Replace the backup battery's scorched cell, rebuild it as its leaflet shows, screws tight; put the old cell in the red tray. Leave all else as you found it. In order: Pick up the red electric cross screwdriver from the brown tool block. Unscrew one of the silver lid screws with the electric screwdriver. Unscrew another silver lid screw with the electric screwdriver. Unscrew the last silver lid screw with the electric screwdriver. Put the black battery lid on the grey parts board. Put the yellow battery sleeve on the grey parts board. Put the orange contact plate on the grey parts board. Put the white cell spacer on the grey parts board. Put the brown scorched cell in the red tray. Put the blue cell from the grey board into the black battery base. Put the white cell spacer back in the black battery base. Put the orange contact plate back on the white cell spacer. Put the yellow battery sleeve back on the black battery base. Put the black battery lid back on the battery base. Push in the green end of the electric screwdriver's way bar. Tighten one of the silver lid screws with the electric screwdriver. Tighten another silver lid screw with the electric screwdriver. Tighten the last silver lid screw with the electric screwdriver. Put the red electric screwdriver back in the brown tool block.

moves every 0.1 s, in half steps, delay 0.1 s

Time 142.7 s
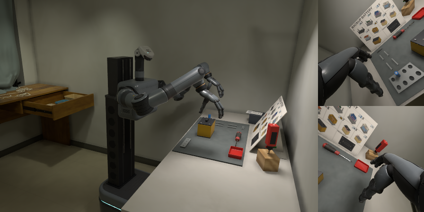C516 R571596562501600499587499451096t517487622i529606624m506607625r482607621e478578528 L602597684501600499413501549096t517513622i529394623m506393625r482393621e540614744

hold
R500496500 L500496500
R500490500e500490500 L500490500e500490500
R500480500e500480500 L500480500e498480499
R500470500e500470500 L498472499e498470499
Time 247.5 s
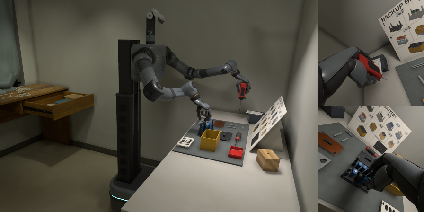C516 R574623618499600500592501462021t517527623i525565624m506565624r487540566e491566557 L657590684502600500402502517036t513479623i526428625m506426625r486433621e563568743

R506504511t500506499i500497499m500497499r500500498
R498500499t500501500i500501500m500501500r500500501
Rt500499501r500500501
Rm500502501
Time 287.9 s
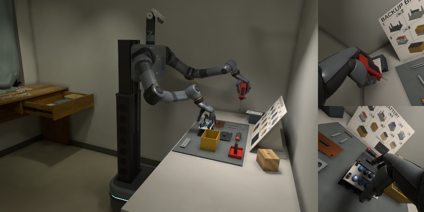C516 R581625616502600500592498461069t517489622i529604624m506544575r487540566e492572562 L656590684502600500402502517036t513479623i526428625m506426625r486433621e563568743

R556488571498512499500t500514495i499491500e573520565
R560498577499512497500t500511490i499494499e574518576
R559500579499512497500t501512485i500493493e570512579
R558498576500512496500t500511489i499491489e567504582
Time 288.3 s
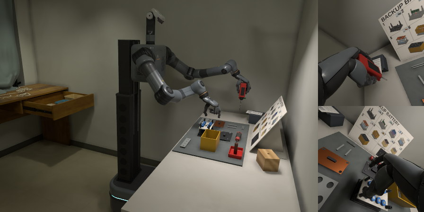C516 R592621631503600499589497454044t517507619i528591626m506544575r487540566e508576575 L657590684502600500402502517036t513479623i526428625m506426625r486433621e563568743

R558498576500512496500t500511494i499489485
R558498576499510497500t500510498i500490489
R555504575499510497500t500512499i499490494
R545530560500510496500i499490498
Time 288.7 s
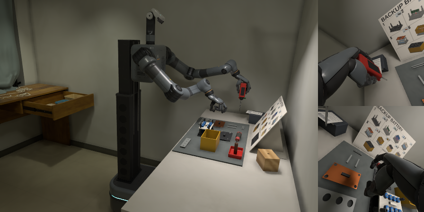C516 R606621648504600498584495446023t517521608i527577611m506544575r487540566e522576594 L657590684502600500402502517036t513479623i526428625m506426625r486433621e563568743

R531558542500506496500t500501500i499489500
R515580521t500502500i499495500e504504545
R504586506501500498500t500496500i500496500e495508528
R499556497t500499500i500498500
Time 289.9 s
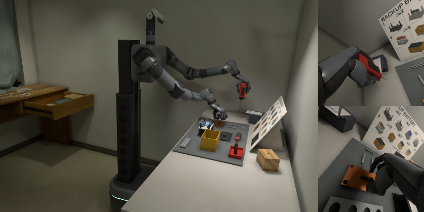C516 R613640658506600497581494442006t517530607i525561608m506544574r487540566e525576612 L657590684502600500402502517036t513479623i526428625m506426625r486433621e563568743

R498516499i500501500
R500532500
R500534500500498500500
R498526499e502496505
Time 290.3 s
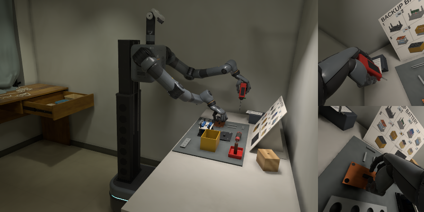C516 R613645658506600497581494442007t517529607i525563609m506544575r487540567e525577614 L657590684502600500402502517036t513479623i526428625m506426625r486433621e563568743

R498514499e504494500
hold
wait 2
Rt500502501i500498500
Rt500505501i500495500
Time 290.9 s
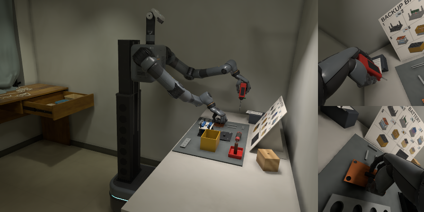C516 R613647658506600497582494443007t518529607i525563609m506544575r487540567e525576614 L656590684502600500402502517036t513479623i526428625m506426625r486433621e563568743

hold
Ri500495500
Rt500502500i500495500
Rt500497500i500495500
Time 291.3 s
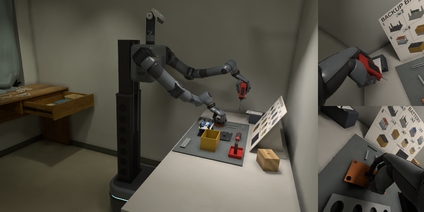C516 R613647658506600497582494443001t518534608i525558609m506544575r487540567e525576614 L656590684502600500402502517036t513479623i526428625m506426625r486433621e563568743

Rt500501499i500498498m500500499r500500499
Rt501508496i500493495m500500497r500500497
Rt502515493i499489491
Rt502515493i499487492m500500497r500500497
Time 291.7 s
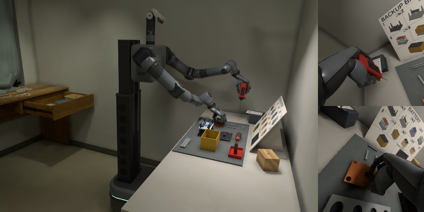C516 R613647658506600497582494443000t518534607i525555608m506544574r487540566e525576614 L657590684502600500402502517036t513479623i526428625m506426625r486433621e563568743

Rt502516493i499486491m500500497r500500497
Rm500500497r500500497
Rm500500497r500500497
Rm500500497r500500497
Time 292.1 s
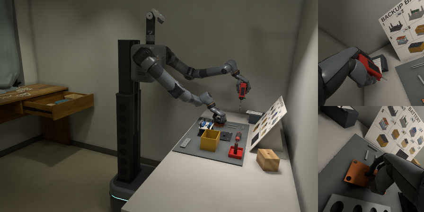C516 R613647658506600497582494443000t517535607i525555608m506544570r487540562e525576614 L657590684502600500402502517036t513479623i526428625m506426625r486433621e563568743

hold
Rm500500497r500501498
R498490499
R498476499i499485490m500500497r500501498
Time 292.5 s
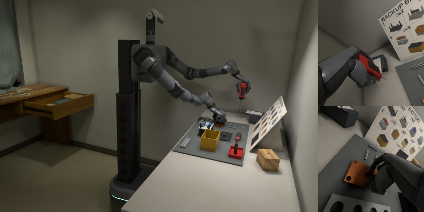C516 R613647658506600497582494443000t517535607i525555608m506544567r487540559e525576614 L657590684502600500402502517036t513479623i526428625m506426625r486433621e563568743

R500464500
R500458500
R500454500m500501499r500502499
R500454500
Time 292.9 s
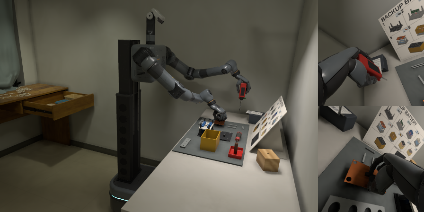C516 R613642658506600497582494443000t517535607i525556609m506544564r487541557e526576611 L657590684502600500402502517036t513479623i526428625m506426625r486433621e563568743

R500456500
R500456500e510488487
R498454499e510486487
R498456499e506488490
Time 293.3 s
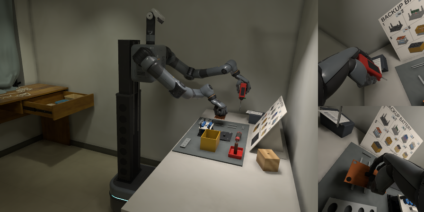C516 R613632658506600497582494443000t517535607i525556609m506545563r486543556e527574608 L657590684502600500402502517036t513479623i526428625m506426625r486433621e563568743

R499472502e504494495
hold
R498498499
hold
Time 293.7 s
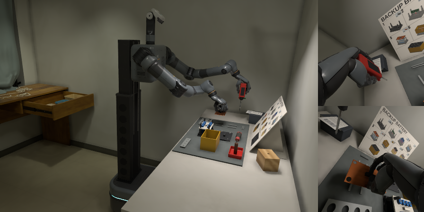C516 R613625658506600497582494443000t517535607i525556609m506545563r486543556e528572607 L657590684502600500402502517036t513479623i526428625m506426625r486433621e563568743

hold
hold
R471494465
R444492429499502497500
R433492412e449518405
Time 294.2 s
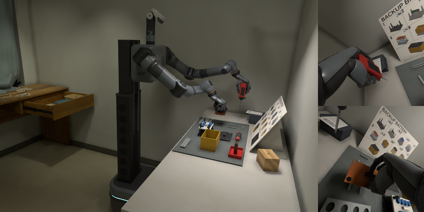C516 R611625655506600497582494443000t517535607i525556609m506545563r486543556e526573603 L657590684502600500402502517036t513479623i526428625m506426625r486433621e563568743

R432490411501502498500e446508408
R431490413498504499500e440506412
R434492416e437502420
R435492414498502499500e432494422
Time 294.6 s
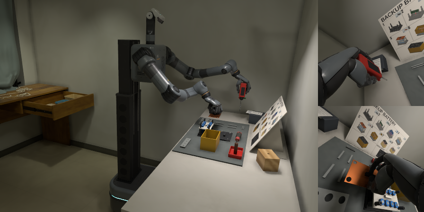C516 R596623636508600496580491441000t517535607i525556609m506545563r486543556e514576583 L657590684502600500402502518036t513479623i526428625m506426625r486433621e563568743

R435492414498502499500e428488427
R441498426498502499500e435486440
R452506441e445488455
R474516468500502500500e468494477
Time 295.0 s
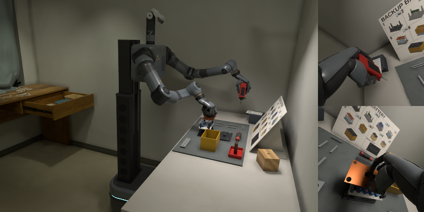C516 R583622618509599495580490440000t517535607i525556609m506545563r486543556e499574567 L657590684502600500402502517036t513479623i526428625m506426625r486433621e563568743

R491522490
R498516499
R499506502
hold
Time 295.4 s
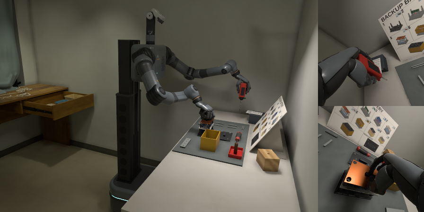C516 R580626614509599495579490440000t517535607i525556609m506545563r486543556e494574564 L657590684502600500402502517036t513479623i526428625m506426625r486433621e563568743

hold
hold
hold
R500500500
R498500499
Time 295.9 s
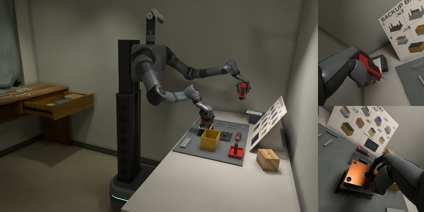C516 R580626614509599495579490440000t517535607i525556609m506545563r486543556e495574564 L657590684502600500402502517036t513479623i526428625m506426625r486433621e563568743

R498502499
R498506499
R497508501
R497508501
